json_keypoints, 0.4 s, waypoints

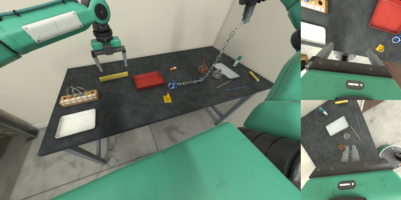R 551 -729 415, -11 -34 -93, -94 34 -1, 9. L 605 -25 276, 0 0 -100, 0 -100 0, 110. Camera 126 -32 553, 59 -23 -77, -37 -93 0
{"right": {"points": [564.3, -688.5, 527.2, 564.1, -733.7, 415.1, 537.1, -723.9, 414.9]}, "left": {"points": [605.0, -25.0, 395.7, 604.8, -89.8, 275.6, 604.7, 40.2, 275.9]}}

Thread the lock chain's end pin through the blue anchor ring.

{"right": {"points": [560.1, -621.9, 471.1, 550.7, -654.8, 355.6, 533.9, -643.9, 355.6]}, "left": {"points": [605.3, -24.5, 395.3, 605.2, -89.3, 275.2, 605.1, 40.7, 275.4]}}
